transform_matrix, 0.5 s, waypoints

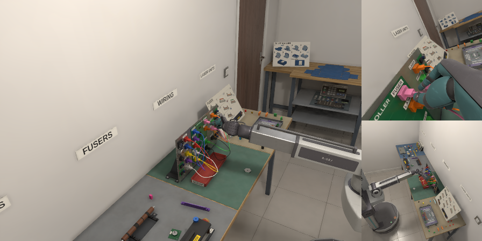R 883 -178 1116, 89 -19 -42, -21 -98 0, 0, tips 16 42 124, 16 64 123, 6 38 87, -9 31 78, -18 32 70. Base. Camera 460 1287 1964, 35 -81 -47, -93 -37 -6
matrix: 0.412 -0.212 0.886 0.883 -0.085 -0.977 -0.195 -0.178 0.907 0.005 -0.421 1.116; gripper: 0.000; thumb: 0.016 0.042 0.124; index: 0.016 0.064 0.123; middle: 0.006 0.038 0.087; ring: -0.009 0.031 0.078; little: -0.018 0.032 0.070
base: 0.000 0.000 0.000

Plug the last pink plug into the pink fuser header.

matrix: 0.412 -0.212 0.886 0.888 -0.085 -0.977 -0.195 -0.180 0.907 0.005 -0.421 1.116; thumb: 0.015 0.046 0.122; index: 0.015 0.063 0.123; middle: 0.006 0.036 0.086; little: -0.018 0.032 0.071
